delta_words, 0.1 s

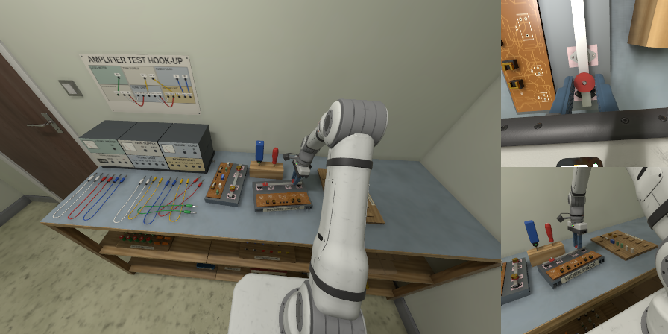R 229 641 584, -14 99 -1, -6 0 100, 27. Base. Camera 717, 0 68 73, 100 0 0

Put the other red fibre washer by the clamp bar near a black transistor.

R down 8 close 6 B500500500
